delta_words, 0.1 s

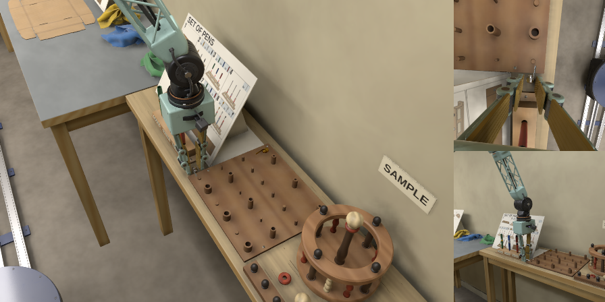R -99 851 797, 1 100 1, -91 1 -41, 26. Camera 869, 0 71 71, 100 0 0

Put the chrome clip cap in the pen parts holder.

R down 3 tipaway 0
